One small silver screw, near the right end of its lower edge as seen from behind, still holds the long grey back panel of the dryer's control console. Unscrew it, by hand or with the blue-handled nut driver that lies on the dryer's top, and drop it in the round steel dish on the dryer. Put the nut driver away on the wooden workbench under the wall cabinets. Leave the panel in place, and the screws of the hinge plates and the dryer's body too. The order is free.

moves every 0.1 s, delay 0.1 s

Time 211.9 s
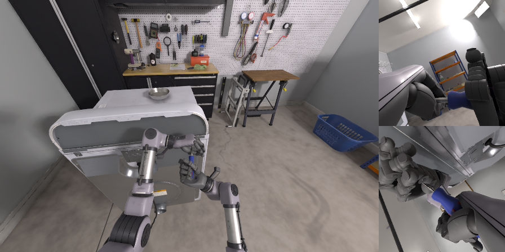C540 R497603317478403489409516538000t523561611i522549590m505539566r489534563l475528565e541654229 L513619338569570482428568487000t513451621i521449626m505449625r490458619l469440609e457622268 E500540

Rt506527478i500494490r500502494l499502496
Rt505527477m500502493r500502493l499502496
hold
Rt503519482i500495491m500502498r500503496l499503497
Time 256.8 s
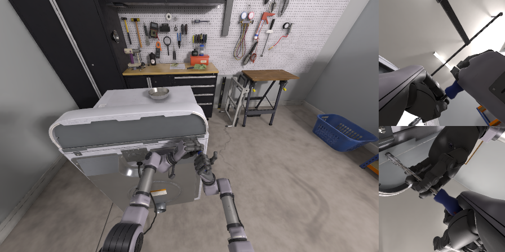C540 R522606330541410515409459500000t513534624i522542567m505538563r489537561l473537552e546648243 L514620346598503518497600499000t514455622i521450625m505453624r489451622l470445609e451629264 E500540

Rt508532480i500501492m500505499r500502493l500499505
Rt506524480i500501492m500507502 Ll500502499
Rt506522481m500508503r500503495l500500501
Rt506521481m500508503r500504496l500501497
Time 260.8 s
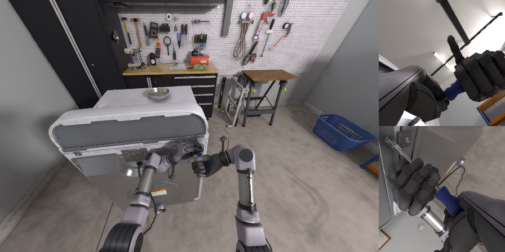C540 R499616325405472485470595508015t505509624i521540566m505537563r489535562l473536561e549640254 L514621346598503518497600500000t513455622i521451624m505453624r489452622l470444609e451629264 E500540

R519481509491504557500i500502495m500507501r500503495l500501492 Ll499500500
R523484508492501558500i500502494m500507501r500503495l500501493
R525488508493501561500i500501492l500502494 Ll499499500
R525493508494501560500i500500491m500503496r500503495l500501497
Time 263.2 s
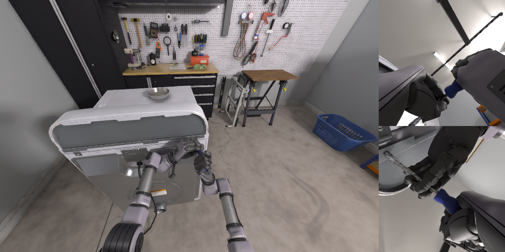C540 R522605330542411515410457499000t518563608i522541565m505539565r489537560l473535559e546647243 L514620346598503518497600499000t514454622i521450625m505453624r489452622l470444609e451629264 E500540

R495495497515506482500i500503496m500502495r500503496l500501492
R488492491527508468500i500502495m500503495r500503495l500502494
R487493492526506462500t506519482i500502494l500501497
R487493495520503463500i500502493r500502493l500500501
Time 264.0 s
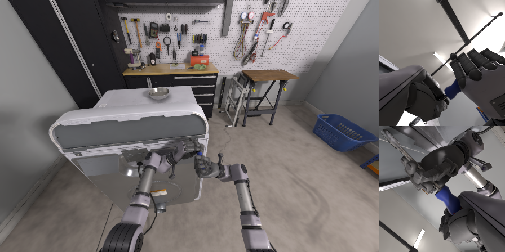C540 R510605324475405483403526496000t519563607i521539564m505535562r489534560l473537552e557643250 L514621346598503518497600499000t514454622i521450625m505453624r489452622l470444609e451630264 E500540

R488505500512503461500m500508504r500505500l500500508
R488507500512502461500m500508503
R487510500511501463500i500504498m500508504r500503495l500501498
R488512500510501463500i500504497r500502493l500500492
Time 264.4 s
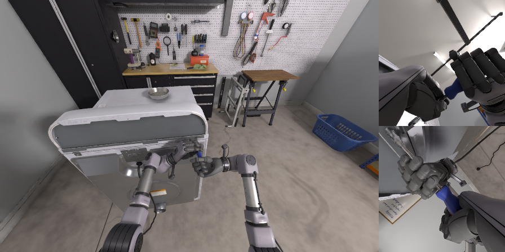C540 R504609323433431475428570500000t519565606i522540564m505538564r489536564l473536561e558641253 L514621346598503518497600499000t514454622i521450625m505453624r489452622l470444609e450630264 E500540

R491513501510500462500
R493513501509499464500
R495509502507498476500i500502499m500503499r500503495
Ri500503498m500505498r500503494
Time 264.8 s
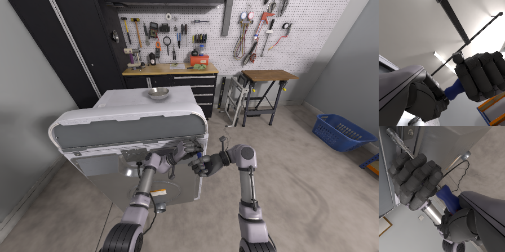C540 R500616323408472473469595507000t519565606i522540564m505538564r489535562l473536554e550637257 L514622346598503518497600499000t513455622i521451624m505453624r489453621l470443609e450630264 E500540

Ri500503497r500502493
R498500502504497497500i500503496m500506500r500502492
Rt500503501m500506501l500500501
Rt491472514m500507502l500501502
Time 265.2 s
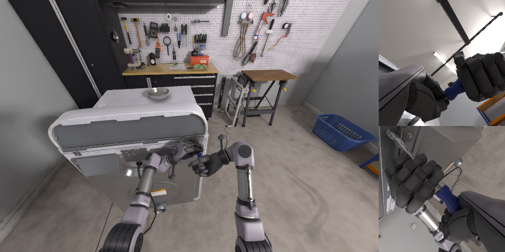C540 R499617323406479473476597509000t519565606i521540564m505537563r489534561l473536553e548636257 L514622346598503518497600499000t513455622i521451624m505453624r489452621l470443609e450629264 E500540

Rt491469514m500508503l500501503
Rt491466511m500508503
Rt493468505i500505499m500508504
Rt495476502i501505500r500503494l500500499
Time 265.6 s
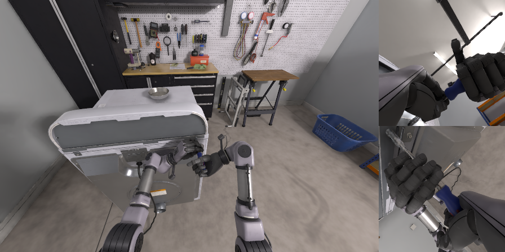C540 R499617323406480473477597508000t510534621i521538563m505537564r489534561l473536556e548636258 L514622346598503518497600499000t513455622i521451624m505453624r489452621l470443609e451629264 E500540

Rt497485500i501506501r500503495l500500497
Ri501507502m500508503r500503496l500500496
Ri501507502l500500496
hold
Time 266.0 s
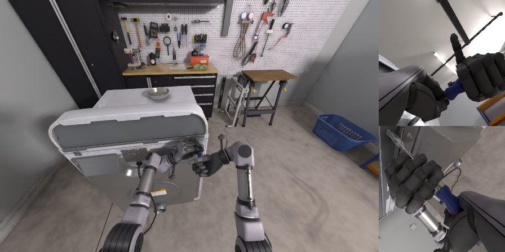C540 R499617323406480473477597508014t505510623i521539565m505537566r489534561l473536554e548636258 L514622346598503518497600499000t513455622i521451624m505453624r489453621l470443609e450629264 E500540

Ri500503497m500504496r500504497l500500502
Ri500502494m500503495l500500503
Ri500500491l500500504
R498500502503498500500i500500491l500500503
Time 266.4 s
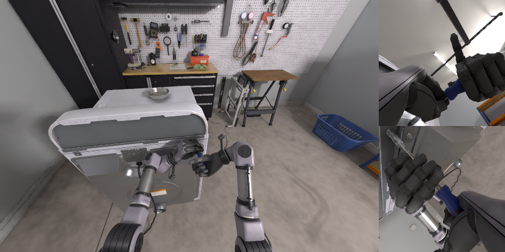C540 R499617323406480473478597509015t505509623i521541568m505536565r489534561l473536555e548636258 L514622346598503518497600499000t513455622i521451624m505453624r489452621l470443609e451629264 E500540

R499497507501507505500i500500491m500505498
R500493511497516514500m500506500r500505499l500501499
R505487512493515531500
R512482510491509548500i501505500r500505499l500500495
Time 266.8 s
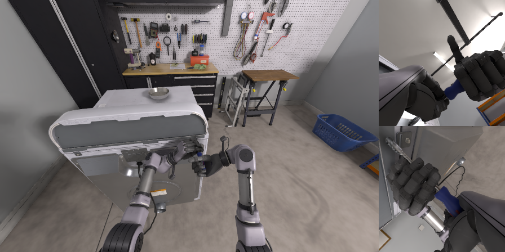C540 R499616325405471486470595508014t505509623i521538564m505537565r489534560l473536557e550640254 L514621346598503518497600499000t513455622i521451625m505453624r489452622l470443609e451629264 E500540

R520481509491505558500i501506500m500506499l500500494
R524484508492502560500i501506501l500500494
R525489508493501559500i500504497m500504496r500504496
R525493508494501560500i500501493m500502494r500503494l500499501
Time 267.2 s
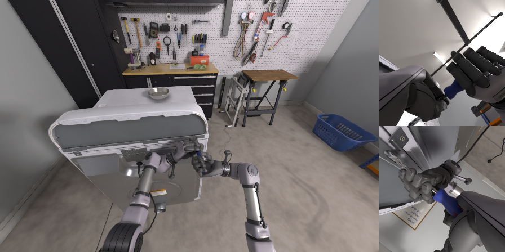C540 R507606327449414502414551500018t505509623i522543569m505541568r489536562l473537551e558648244 L514621346598503518497600499000t513454622i521451625m505453624r489452622l470444609e450629264 E500540

R526499508494501561500i500500491m500500490r500502493l500499505
R526503508494501558500 Lt508465477
R518503506496501538500i500499495m500500496r500502497l500501505
R508500505499502516500m500502496r500504497l500502503
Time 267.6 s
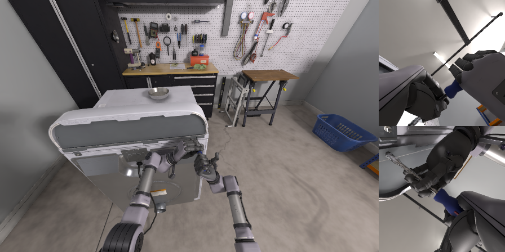C540 R520605330528405513404472500017t505509623i522542567m505539565r489536560l473536554e549648243 L514621346598503518497600499000t514454622i521450625m505452624r489452622l470444609e451629264 E500540

Rm500504496
Rl500502499
R503498502504503502500r500504498l500501496
R503497497514508502500l500501494
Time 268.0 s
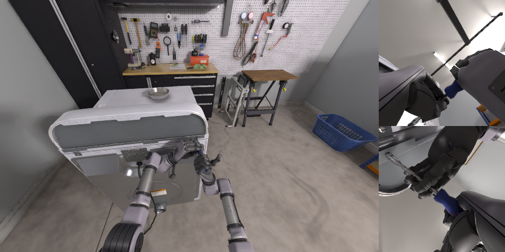C540 R522606330540410515409460500017t505509623i522542568m505539566r489536560l473537557e546648243 L514621346598503518497600499000t514454622i521450625m505452624r489452622l470444609e451629264 E500540

R504495492523512502500
R505495494519511502500
R506495498i500500495m500502494r500503495l501498503
Ri500500495m500502492r500502493l501498505
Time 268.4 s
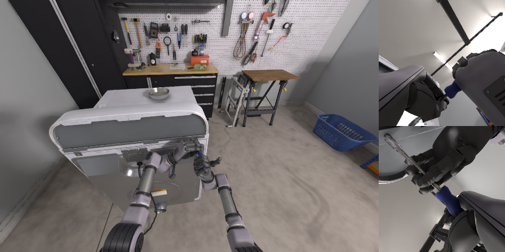C540 R522606326542410495409458498016t505509623i521541567m505539568r489536562l473538552e546641252 L514621346598503518497600499000t514454622i521450625m505452624r489452622l470444609e451629264 E500540

Rm500501491r500502492l500498506
Rt500501500i500502496
Rt503516501i500503496m500501490r500502492l500501500
Rt506530500m500501490l499502496
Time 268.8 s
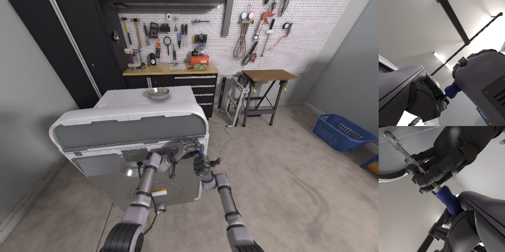C540 R522606326543410494410457498015t505509623i521540566m505538567r489534561l474535558e546641252 L514621346598503518497600499000t514454622i521450625m505452624r489452622l470444609e451629264 E500540

Rt508537495i500502495r500503494l500502494
Rt510539487i500502494m500504497r500503495l500501493
Rt510537480i500501493m500507502r500503496l499502494
Rt509531480m500507504r500504496
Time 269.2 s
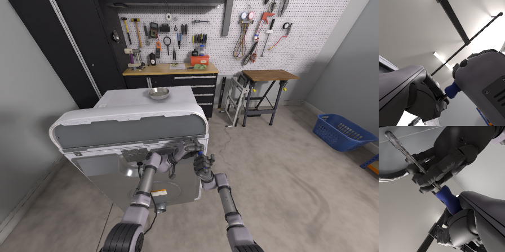C540 R522606326543410494410457499000t513548619i521540566m505536561r489534560l473536553e546641252 L514621346598503518497600499000t514454622i521450625m505452624r489452622l470444609e451629264 E500540

Rt506524482i500501493m500508504r500504496l500501499
Rt506522482i500501492m500508504l500499502
Rt506521482l501498505
Rt506521482m500508504r500503494l500498506
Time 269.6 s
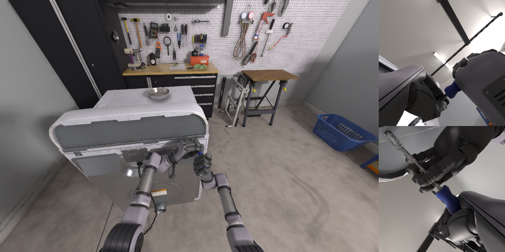C540 R522606326543410494410457499000t518562611i522541566m505537563r489535562l473537552e546641252 L514621346598503518497600499000t514454622i521450625m505452624r489452622l470444609e451629264 E500540

hold
Rt506520482i500501497m500503501r500502496l500501498
R504495501504505496500i500501495m500505500r500503494l500502494
R496493500507504479500t506520482i500501493m500506501r500502493l500501493
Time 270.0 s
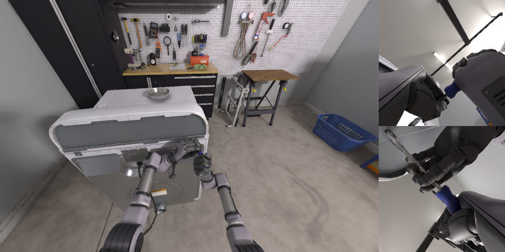C540 R522606326544410493410456499000t519563609i522541567m505537563r489535562l473536557e546641252 L514620346598503518497600499000t514454622i521450625m505452624r489452622l470444609e451629264 E500540

R488492499510504461500i500501492m500507502r500502492l500502494
R484494498512503451500t506519482m500508503r500501491l500500496
R482497498512503450500m500508504l500499499
R480501498513503448500i500501492m500508504r500502492l501498503
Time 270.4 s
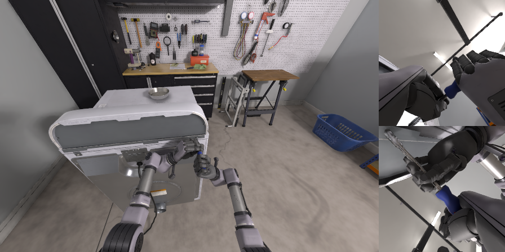C540 R515604325502401487400499496000t519564608i522541566m505536563r489535560l473538550e554643251 L514621346598503518497600499000t514454622i521450625m505453624r489452622l470444609e451630264 E500540

R480506499513503447500
R484510500513503446500
R485513500514503446500
R487516501514503446500
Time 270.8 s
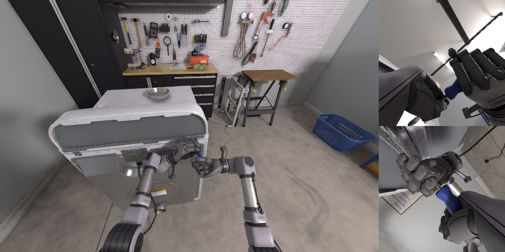C540 R504609323439425475423563498000t519563607i521539565m505537567r489532557l473535553e558641253 L514621346598503518497600499000t513454622i521450625m505453624r489452622l470444609e451630264 E500540

R490517502514502448500
R494511502511501464500
hold
hold
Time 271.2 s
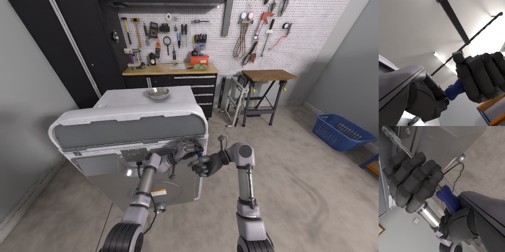C540 R499617323407476472473596505000t519563607i521539565m505537567r489532556l473535553e550636258 L514622346598503518497600499000t513455622i521451624m505453624r489452622l470443609e451629264 E500540

R499499502
Rt500503501i500503498m500504497r499507504l500502502
Rt493472514i500504497m500504496l499503503
Rt492469514i500503496r499507504l499504504
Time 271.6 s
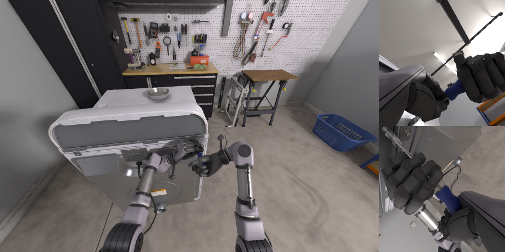C540 R499618323406478472476597506000t519562609i521539566m505537567r489532557l473535553e549636258 L514622346598503518497600499000t513455622i521451624m505453624r489452622l470443609e451629264 E500540

Rt492467511m500503496r499507503
Rt494469504m500503495r499507501l500501500
Rt496476501i500502495r499506500l500499497
Rr500504498l501497496
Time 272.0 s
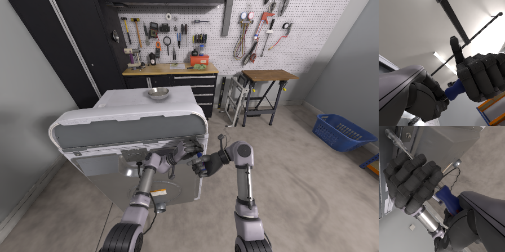C540 R499618323406481473478597508001t510523624i521540566m505538567r489535564l473539557e548636258 L514622346598503518497600499000t513455622i521451624m505453624r489452622l470443609e450629264 E500540

Rm500503495r500503495l501496496
Ri500502494r500502494l501496496
hold
hold
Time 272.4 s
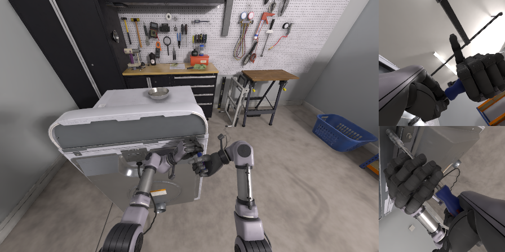C540 R499618323406482473479597508015t507509624i521539565m505537566r489533562l474534554e548636258 L514622346598503518497600499000t513455622i521451625m505453624r489452622l470443609e450629264 E500540

R498497507500507507500
R499493511497516515500
R504487512493515533500
R511482510491508549500
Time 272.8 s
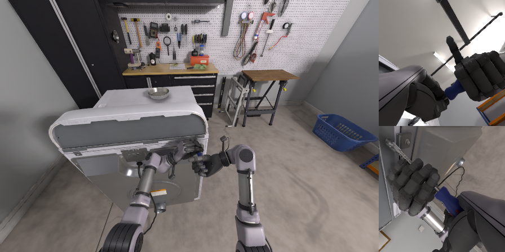C540 R499616325405472486471595509015t507509624i521539565m505537565r489533559l474533552e549640254 L514621346598503518497600499000t513455622i521451625m505453624r489452622l470443609e451629264 E500540

R520482509491503557500
R523484508492501560500i500503498m500503499r500504499l499503503
R525489508492501561500i500504497m500505498r500506500l499505503
R526494508493500560500i500503496r499506501l499506503
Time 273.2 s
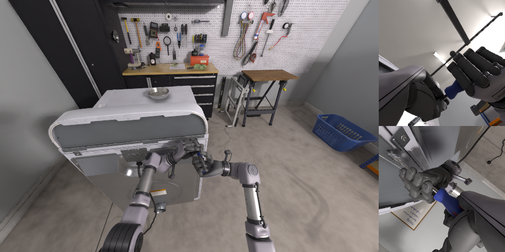C540 R507606327449414501414551501016t507508624i521541567m505539566r489534560l474534552e558648244 L514621346598503518497600499000t513454622i521450625m505453624r489452622l470443609e450629264 E500540

R527499508493501561500i500502494m500504496l499506502
R526502508494502556500i500500491m500503495r500503496l499503502
R518502506497502538500i500500491m500502493r500501492l500499500
R509500505500503516500m500501491r500501491l501495498
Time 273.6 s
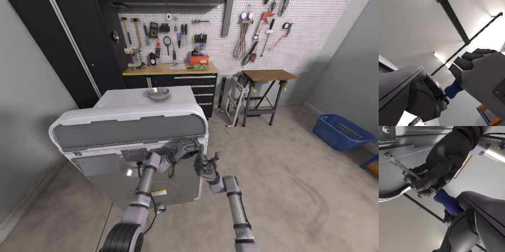C540 R520605330528405514404472499019t507508624i522542568m505541567r489538564l472540556e549648243 L514621346598503518497600499000t514454622i521450625m505453624r489452622l470444609e451629264 E500540

hold
Ri500502497m500501498r500501498l500497497
R504497503503503501500i500503496m500504501r500503498
R505496499513508502500m500506501r500504497l500500498
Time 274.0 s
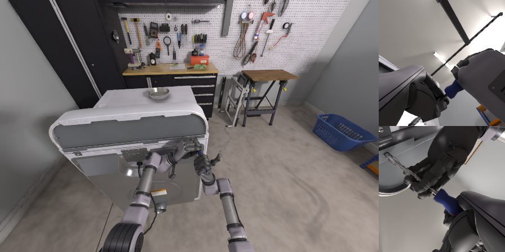C540 R522606330540410515409459500016t507509624i521541566m505538563r489536560l473535554e546648243 L514621346598503518497600499000t514454622i521450625m505453624r489452622l470444609e451629264 E500540

R506496495523513502500i500502494m500506500l500502499
R505495496519511502500i500501493r500503495l499503500
Ri500501492m500504497r500502493l499503501
R506494502506506501500
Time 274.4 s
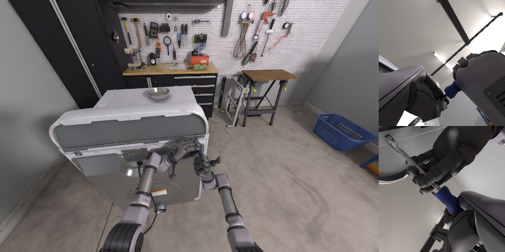C540 R522606327542410496409458499017t507509624i522541565m505540568r489536563l473537554e546641252 L514621346598503518497600499000t514454622i521450625m505453624r489452622l470444609e451629264 E500540

hold
hold
Rt500501500i500503499m500501495r500502494l501497500
Rt503516501i500504499m500502493r500502493l501496500
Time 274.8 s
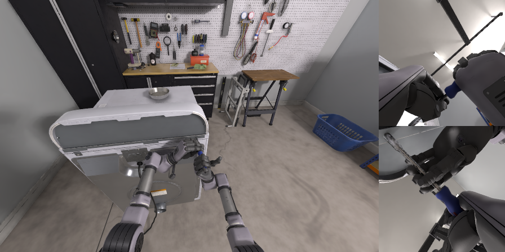C540 R522606327543410496410457498016t507509624i521540564m505539567r489536563l473538554e546641252 L514621346598503518497600499000t514454622i521450625m505453624r489452622l470444609e451629264 E500540

Rt506530500i500505499m500501492r500501491l501495499
Rt508537494i500504497m500502492
R505494502t509539487i500503496m500503494r500501490l500499498
Rt509537482i500502495m500504497l499503498
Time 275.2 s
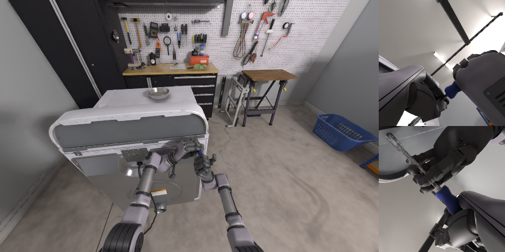C540 R522606327543410495410457499000t514542621i521541566m505537563r489534561l474533555e546641252 L514621346598503518497600499000t514454622i521450625m505453624r489452622l470444609e451629264 E500540

Rt508530480i500502494m500505499l499504500
Rt506523482m500506501l499505501
Rt505521482i500502494m500507502r500502493l499505502
Rt505520482i500501493
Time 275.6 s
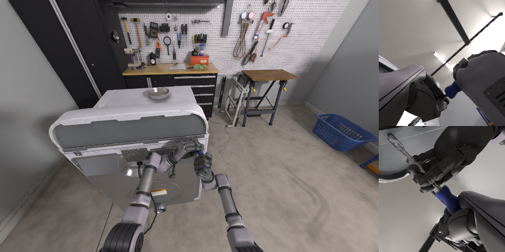C540 R522606327543410495410457500000t519562611i522541565m505538565r489534561l473538554e546641252 L514621346598503518497600499000t514454622i521450625m505453624r489452622l470444609e451629264 E500540

Rt505520482i500501492r500503494l500500502
hold
R503494502507505497500
R497492502509504483500
R490490501511503468500
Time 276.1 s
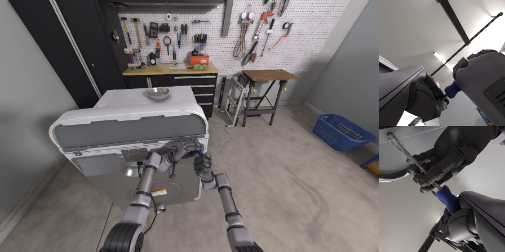C540 R522606326542409494409458500000t519563609i522541565m505539566r489535562l473538556e546641252 L514621346598503518497600499000t514454622i521450625m505453624r489452622l470444609e451629264 E500540

R486491500512503459500
R483494500512503457500
R482498500513502456500
R482501500512502456500
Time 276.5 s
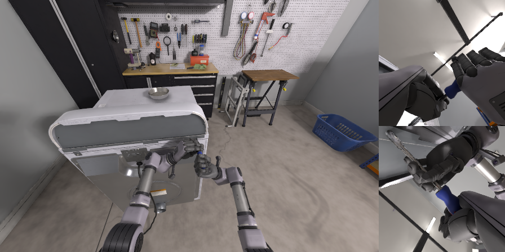C540 R514604325492401486400508497000t519563608i521540564m505538565r489535561l473538556e555643250 L514621346598503518497600499000t514454622i521450625m505453624r489452622l470444609e451629264 E500540

R482504501512501455500
R482507501512500454500
R484510501512500454500
R486511501512499457500
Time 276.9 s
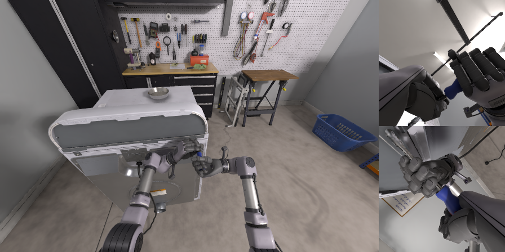C540 R505608324439424477422563500000t519563608i521540564m505538565r489535561l473538556e558642252 L514621346598503518497600499000t514454622i521450625m505453624r489452621l470443609e450629264 E500540

R491507502509499472500 Lr500505498
R495502503507498486500
hold
hold
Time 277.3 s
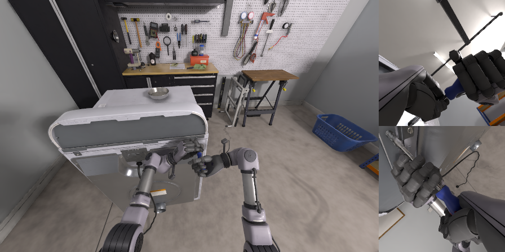C540 R501613323415454475452588504000t519563608i521540564m505538565r489535561l473538556e555639255 L514621346598503518497600499000t513454622i521451625m505453624r489452622l470443609e450629264 E500540

Rt499501501i500503499m500504498r500504497l501497497
Rt492473513i500504498r500504496l501496496
Rt492470513l501496496
Rt492467510i500504497m500505499r500503496l500497496
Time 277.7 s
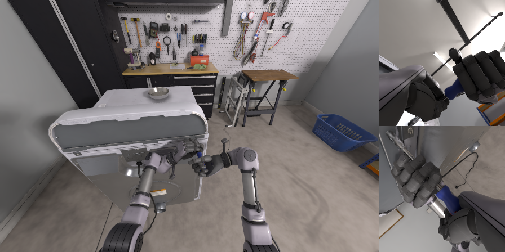C540 R501613323414455475453588505000t517556614i521539565m505537564r489535561l473536555e554639255 L514621346598503518497600499000t513454622i521451625m505453624r489452622l470443609e450629264 E500540

Rt493470504i500504498m500506501l500500497
Rt495475501i500505499m500507502l499502498
Ri501506500m500508503l499505500
Ri501506501m500508503l499505502
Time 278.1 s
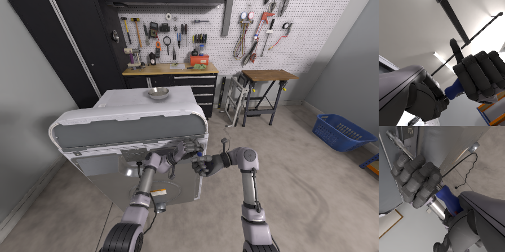C540 R501613323414456475453588505007t507515624i521539564m505537564r489534561l473535553e554639255 L514621346598503518497600499000t513454622i521451625m505453624r489452622l470443609e450629264 E500540

Ri501506501m500508503r500504497l499505503
hold
hold
R498497508500507504500
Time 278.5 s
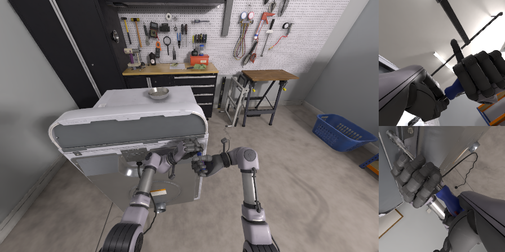C540 R501613323414455475453588504016t506508623i521540566m505538566r489535562l472540555e554639255 L514621346598503518497600499000t513454622i521451625m505453624r489452622l470443609e450629264 E500540

R501494512494515512500
R506490512490514526500
R512487511490508539500 Lr500506497
R519489510491503547500
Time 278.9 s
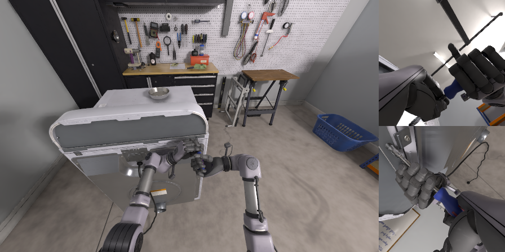C540 R502609326422437493437578504017t506508623i521542569m505539568r489536562l472540555e557645248 L514621346598503518497600500000t513454622i521450625m505453624r489452622l470444609e451629264 E500540

R522491509493501549500
R523494509494501551500m500500491r500503494l501494498
R523496509494501551500i500501495m500500490r500502493
R523500508495500551500r500502492l501494497
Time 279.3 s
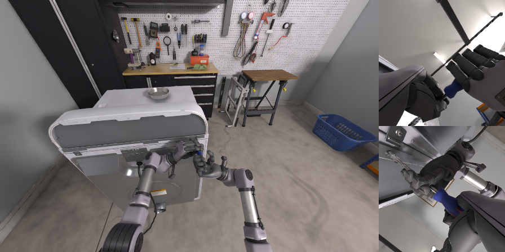C540 R512604328479402506402521500020t506508623i522544570m505542569r489536562l473539555e556649242 L514621346598503518497600499000t514453622i521450625m505452624r489452622l470444609e450629264 E500540

R521502506498501548500m500501490r500503493l501495497
R516501501511505533500i500500494m500501491r500503495l500498498
R509497495523510515500m500503494r500503496l500502500
R506493496520509506500m500504502r500504500l499505502 Lr501507497
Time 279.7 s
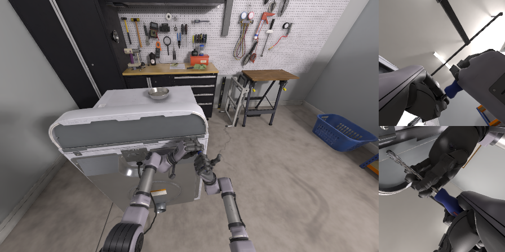C540 R522606329538408508408462501017t506508623i522543568m505538562r489535559l474532553e547646246 L514621346598503518497600499000t514454622i521450625m505453624r489452622l470444609e451629264 E500540

R505492500512506504500i500501495m500507503r500505499l499506502
Rm500508503r500504496l499506502
Rm500508502r500502493
Rt500499501i500499495m500505499r500501491l500501500
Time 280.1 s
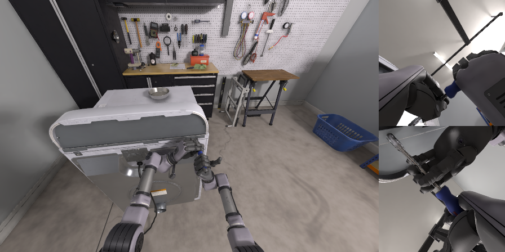C540 R522606327542409495409458499018t506508623i522543568m505540568r489537565l473539556e546641252 L514620346598503518497600499000t514453622i521449625m505453624r489452622l470444609e451629264 E500540

Rt503514500i500499492m500503495l501496498
Rt506531500i500500492m500501492r500501491l501494498
Rt507536497i500500492m500501491r500501491l501494497
Rt508537491i500501492m500501491r500501491l501495497
